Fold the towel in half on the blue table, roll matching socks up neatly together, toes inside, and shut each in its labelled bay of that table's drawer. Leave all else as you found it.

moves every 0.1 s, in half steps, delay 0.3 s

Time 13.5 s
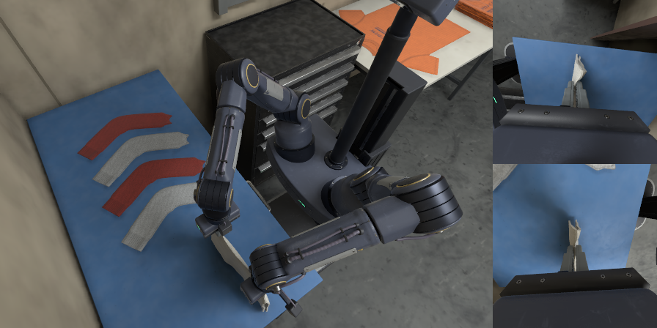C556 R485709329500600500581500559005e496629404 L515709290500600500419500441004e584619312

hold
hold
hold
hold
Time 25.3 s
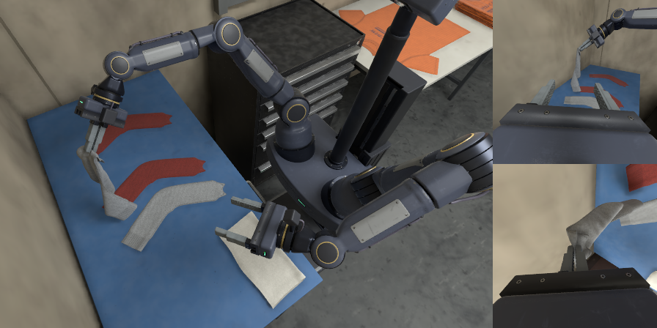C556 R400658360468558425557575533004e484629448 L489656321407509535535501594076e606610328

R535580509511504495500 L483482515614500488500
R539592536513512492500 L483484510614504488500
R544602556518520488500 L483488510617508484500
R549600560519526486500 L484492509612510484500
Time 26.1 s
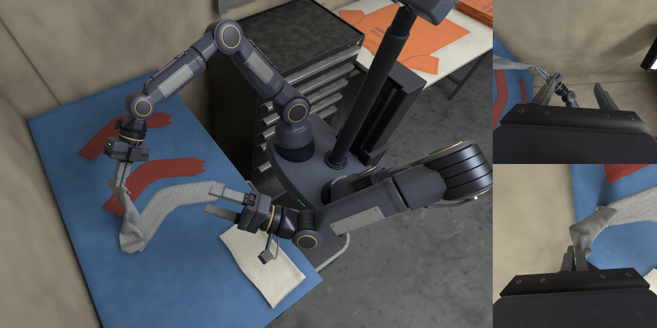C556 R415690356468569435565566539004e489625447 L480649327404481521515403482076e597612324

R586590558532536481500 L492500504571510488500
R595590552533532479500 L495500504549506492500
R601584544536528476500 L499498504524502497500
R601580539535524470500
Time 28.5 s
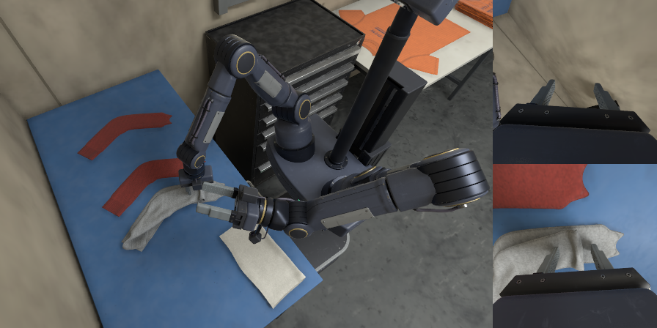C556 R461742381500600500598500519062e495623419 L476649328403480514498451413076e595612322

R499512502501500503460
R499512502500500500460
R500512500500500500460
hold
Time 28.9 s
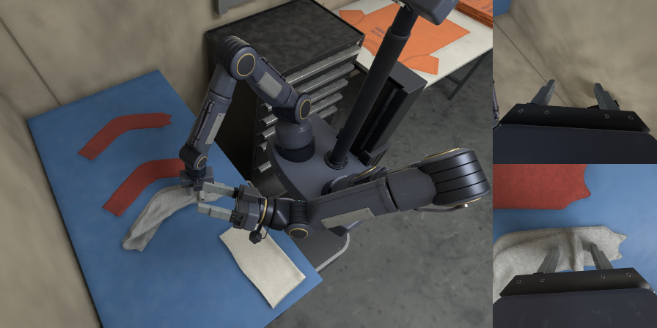C556 R461744381497600499598503519062e495624418 L477649328403480514498451413076e595612322

R502512501502500501460
R503512502500500500490
R506512502500500500490
R507512500501500498490
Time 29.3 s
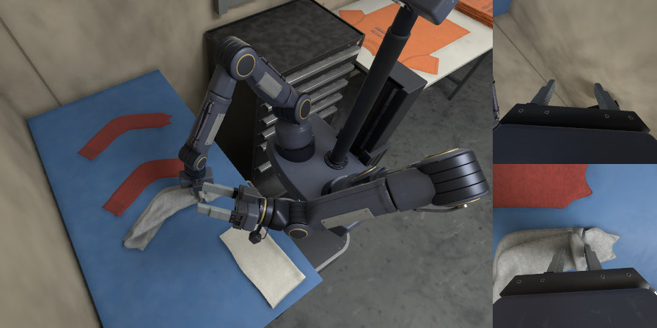C556 R460744380496600499598504519023e495624418 L476649328403480514498451413076e595613322

R507512500501500498494
R502512501501500498490
R502512501501500498490
R505512503501500498493
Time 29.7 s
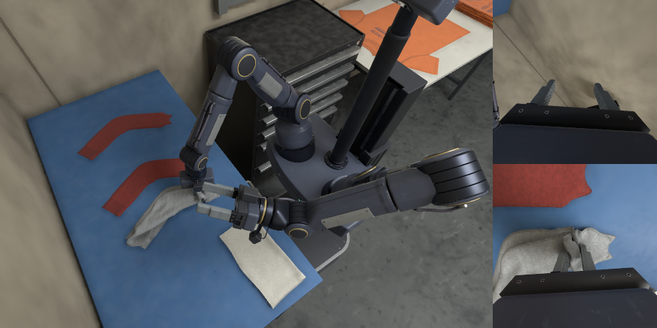C556 R461744380496600499598504519027e495624417 L477649328403480514498451413076e595612322

hold
R501512503500500500492
R501512503501500498492
R502512504501500498492
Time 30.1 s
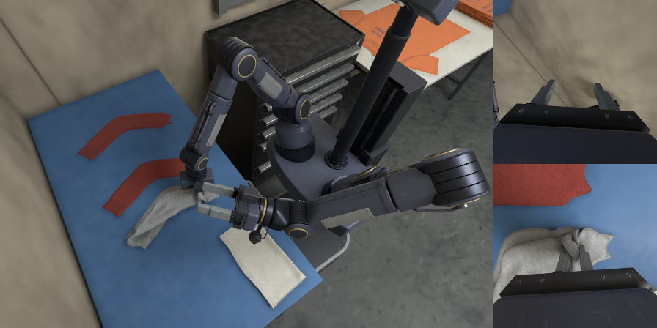C556 R461744379496600499598504519016e495624417 L477649328403480514498451413076e595613322

hold
hold
hold
hold
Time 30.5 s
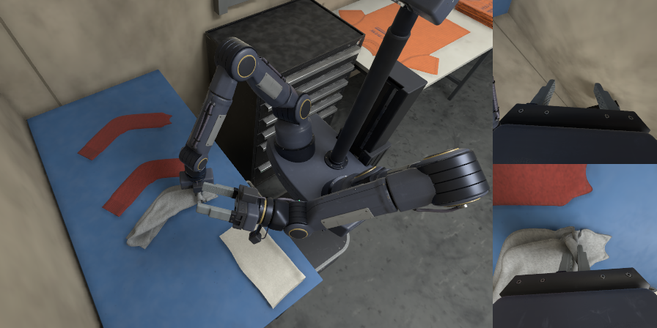C556 R461744379496600499598504519009e495624417 L476649328403480514498451413076e595613322

hold
R504504505
R503494502501500496500
R498472496499498497500
R492446490496494499500
R486416478491488503500
R480394469487484508500 L503498502
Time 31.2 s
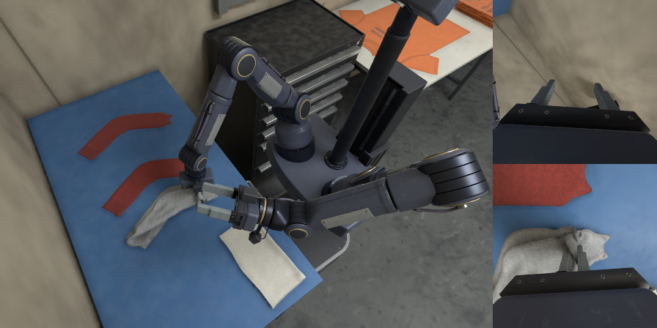C556 R461743379497600500598503519008e495624417 L476649328403480514498451413076e595613322

R472374459481478514500
R469366453476472518500
R466360450475466519500
R465352448474462521500
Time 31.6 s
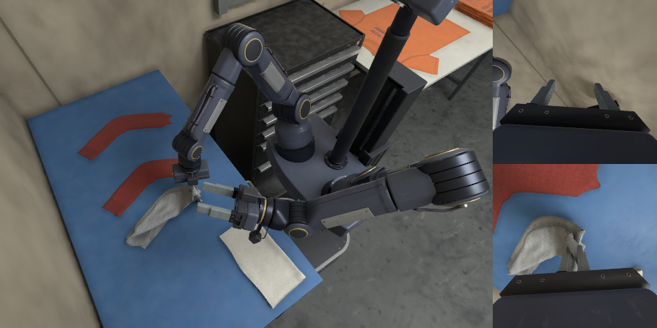C556 R457725374494599492596508528008e499619425 L476649328403480514498451413076e595612322

R467350449477458520500
R469350450479454520500
R475356452485450519500
R482358452488446518500
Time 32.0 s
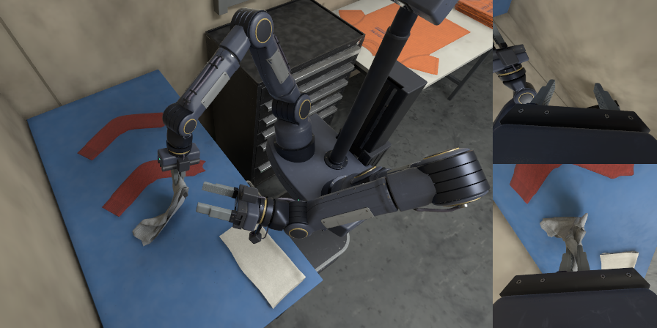C556 R450695364485595472584528547008e505614437 L476649328403480514498451413076e595612322

R501368445490446518500
R520382441493448517500e490508464
R539402435496452517500
R553416432499454516500
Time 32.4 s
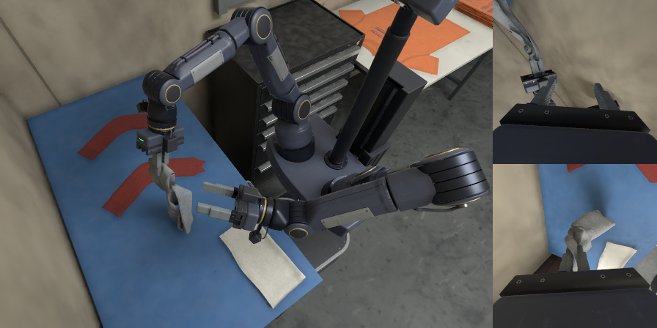C556 R445662352486588455554544572008e504614438 L476649328403480514498451413076e595612322

R558438435500462514500
R556454446501470513500
R543470461502480508500
R530480474499486504500
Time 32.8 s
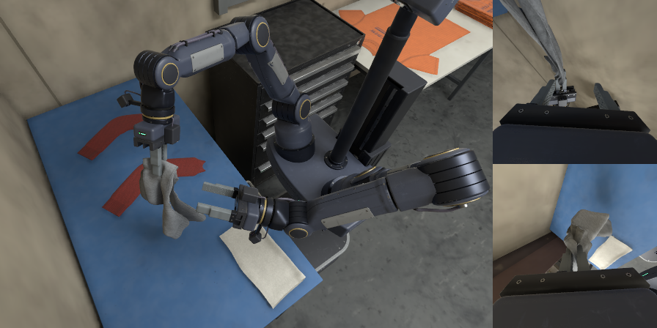C556 R454645339492587451524550584008e503616429 L476649328403480514498451413076e595613322

R515490488
hold
hold
hold
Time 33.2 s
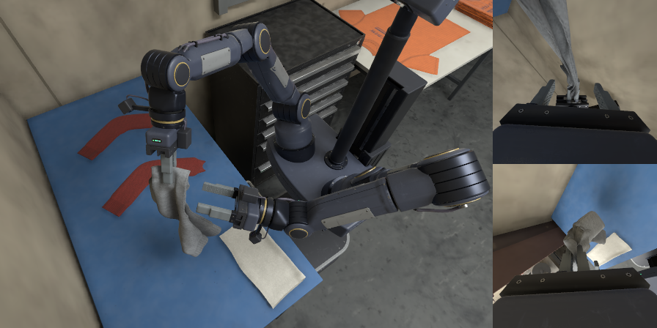C556 R460641333493587451512550586008e504616424 L476649328403480514498451413076e595613322

hold
hold
R501500503
hold
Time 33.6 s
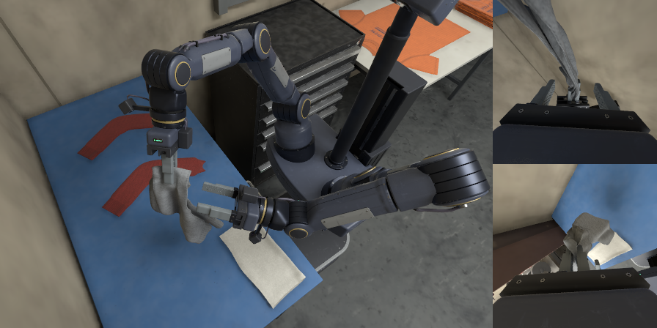C556 R461640333493587450512550586008e504616424 L476649328403480514498451413076e595613322

hold
hold
hold
hold
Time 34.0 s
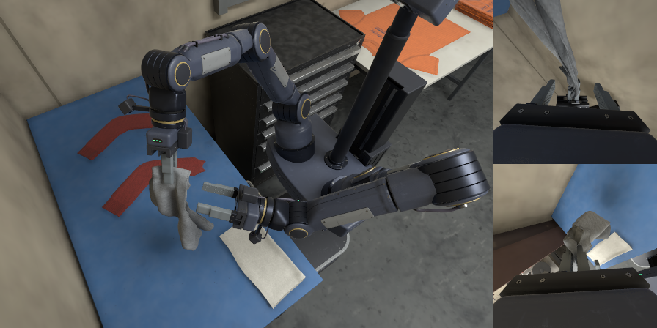C556 R460641333493587450513550586008e504616424 L476649328403480514498451413076e595613322

hold
hold
hold
hold
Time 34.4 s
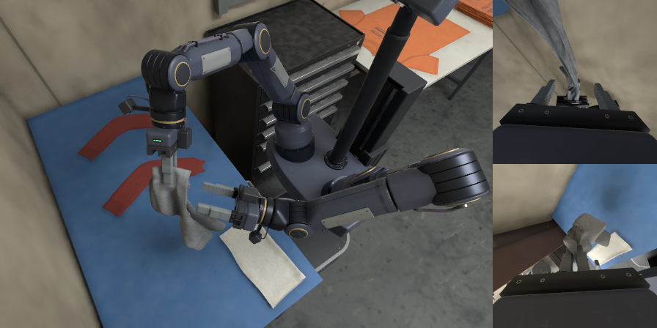C556 R461641333493587450513550586008e504616424 L476649328403480514498451413076e595613322

hold
hold
hold
hold
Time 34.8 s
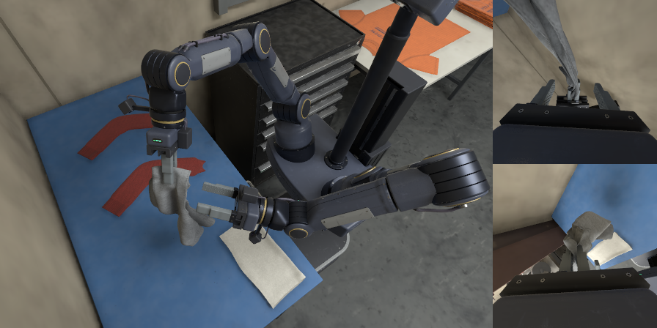C556 R461641333493587450513550586008e504616424 L476649328403480514498451413076e595613322

hold
hold
hold
hold
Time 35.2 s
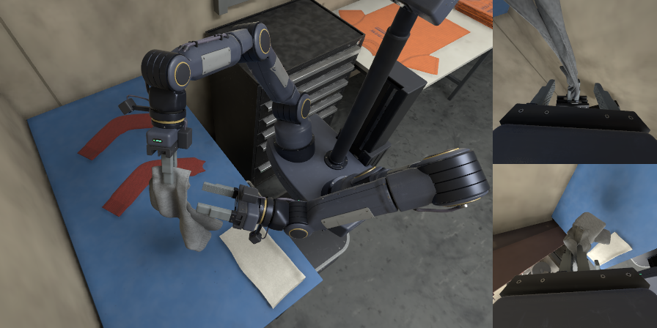C556 R461641333493587450513550586008e504616424 L476649328403480514498451413076e595613322

hold
hold
hold
hold
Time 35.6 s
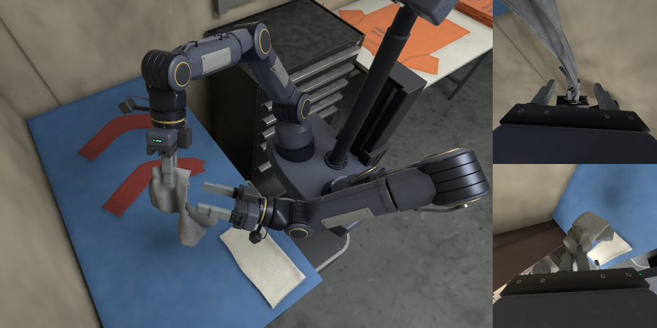C556 R461641333493587450513550586008e504616424 L476649328403480514498451413076e595613322

hold
L492496504500502500493
L479494505500502500486
R501498503 L461490508500500500500
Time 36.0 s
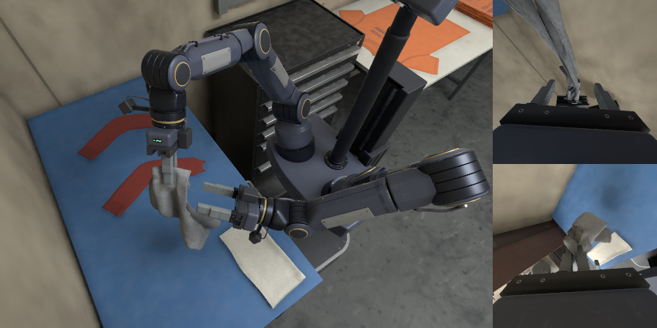C556 R461641333493587450513550586008e504616424 L476649328403480514498451413076e595613322

L448488509500498500484
L443486510
L443486510500500500500
L457488507
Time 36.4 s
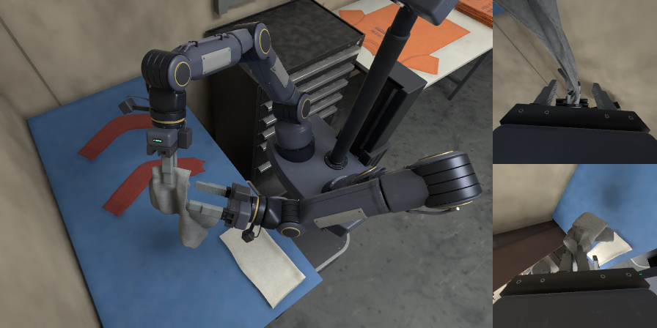C556 R460641333493587450513550586008e504616424 L471648329403480514497451413063e592613321

L472492505500500500460
R503498502 L488494504500500500460
L495498504500500500460
L499498502500500500468
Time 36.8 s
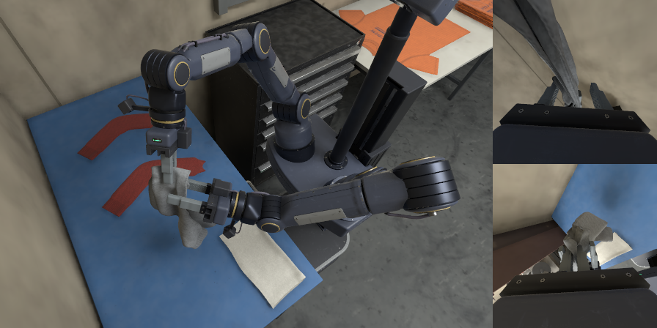C556 R460641333493587450513550586008e504616424 L460645330403480514497451413054e584615319

L499498502
hold
L499498504
hold
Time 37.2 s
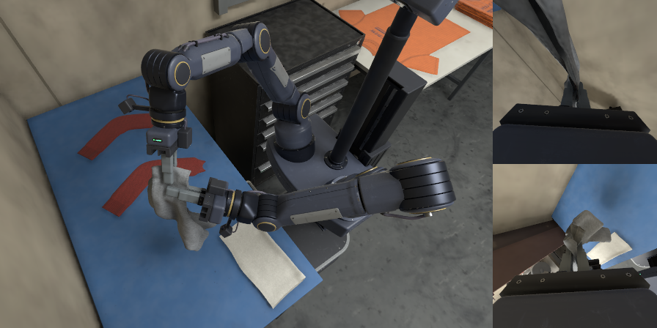C556 R460641333493587450513550586008e504616425 L458645331403480514498451413005e582616319

hold
hold
hold
hold
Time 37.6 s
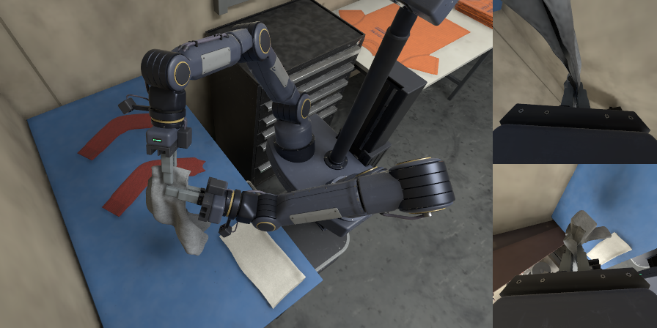C556 R460641333493587451513550586008e504616425 L458645331403480514498451413005e582616319

hold
hold
R503498502500500500518
R503496502
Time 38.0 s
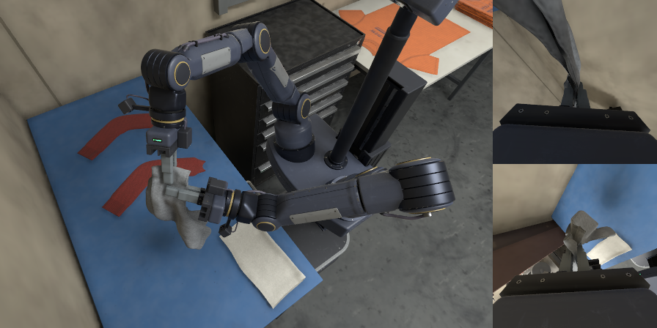C556 R460641333493587451512550586008e504616424 L458645331403480514498451413006e582616319

hold
R503496502
hold
R501494506500500500504
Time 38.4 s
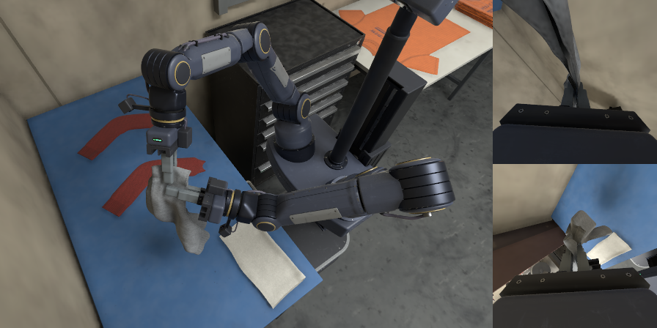C556 R460640333493587451512550586013e504616424 L458645331403480514497451413005e582616319

R502482511
R503470521 L503498499497500501500
R501458542 L506496502486500503500
R494454563 L509492501471498504500
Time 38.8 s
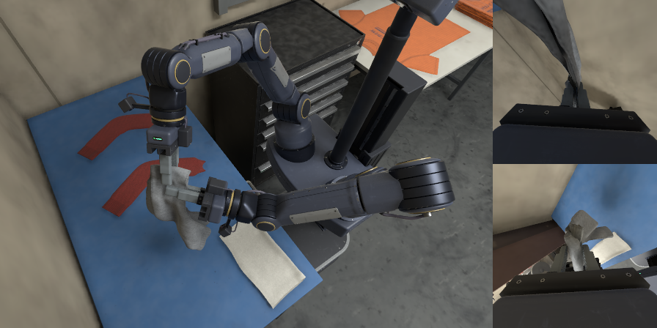C556 R461640333493587451512550586030e504616424 L458645331403480514497451413005e582616319

R480468588 L517486504446498509500
R471492601500500500516 L521480505421496514500
R465516606503496499500 L525476502403496519500
R461534604507494500538 L527474503392496524500
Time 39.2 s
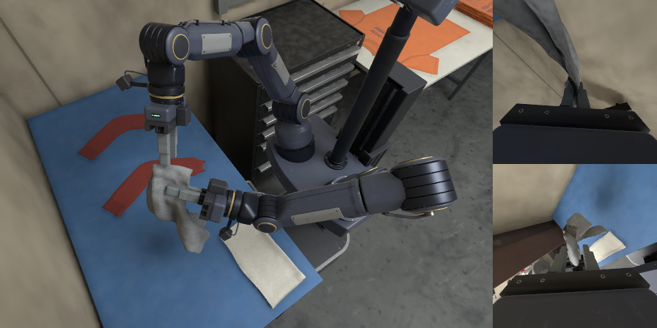C556 R459631345493587451512550586030e505614431 L460644331404480518500434425005e583615320

R461558590513488499500 L527472503390494527500
R465576573520480499540 L524472504392494528500
R464598560527474499500 L521466505389494532500
R467606553530470498520 L518468502391494533500
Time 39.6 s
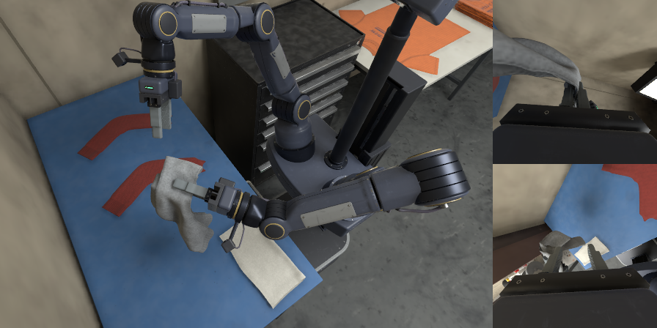C556 R452636364495588453510547587057e506613442 L464640331406482527513403478005e587613322

R470604545530470498500 L514466504393494534500
R471594543528472497500 L513466506392494536500
R479572534523480498500 L513464506390494534500
R487546523514488500500 L509470504391494533500
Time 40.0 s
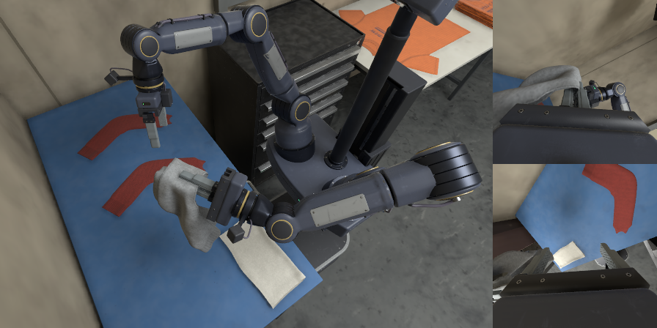C556 R444659377504596472490528595099e500616443 L468633332408486537535427559005e593611325

R495522511506494502500 L509470504391496533500
L508474506389498532500
L508478506389498529500
R503496499500500500500 L508482503389500529500
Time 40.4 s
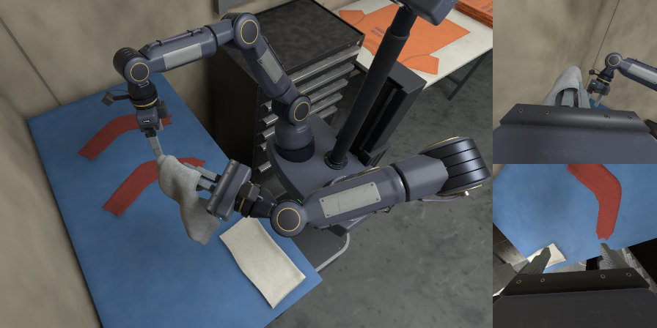C556 R440670382507598484480517597099e497619441 L469627333409494541541489590005e596610326

L508486503390502527500
L506488502391506526500
L508490503390508525500
L508492503390510525500
